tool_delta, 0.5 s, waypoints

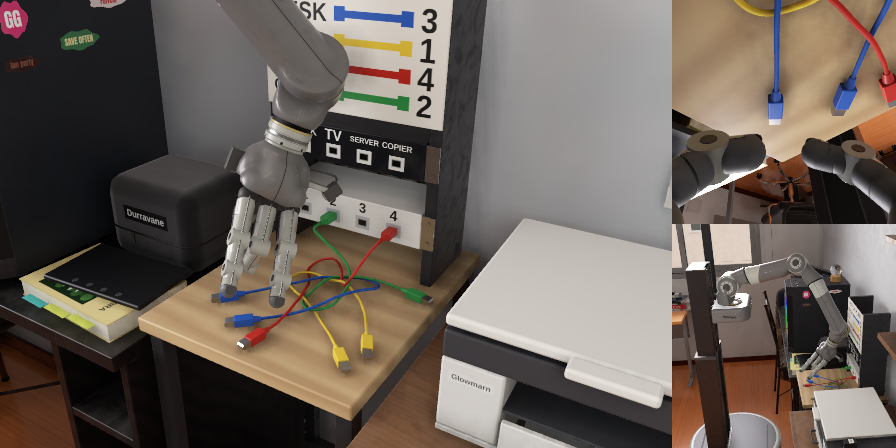R -134 433 773, -38 91 -20, 26 -10 -96, 24, tips 0 -25 158, 30 124 157, 0 23 160, -30 119 162. Camera 495, 0 44 90, 100 0 0

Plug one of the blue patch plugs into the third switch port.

R523493549499504501499t500500500m500501500r500505494
